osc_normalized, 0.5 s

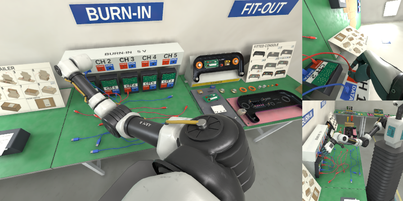R 753 -201 240, 60 -41 -69, 56 83 0, 1, tips 15 36 124, 16 59 125, 7 45 63, -10 43 56, -22 42 51. Base. Head -49 49. Camera 56 -61 688, 42 -50 -76, -75 -66 2

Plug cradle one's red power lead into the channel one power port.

[0.059, -0.052, -0.004, -0.010, -0.008, 0.079, 1.00, 0.000, 0.000, 0.000, 0.000, 0.000, 0.000, 0.000, 0.000, 0.000, 0.000, 0.000, 0.000, 0.000, 0.000, 0.000, 0.000, 0.000, 0.000, 0.000, 0.000]
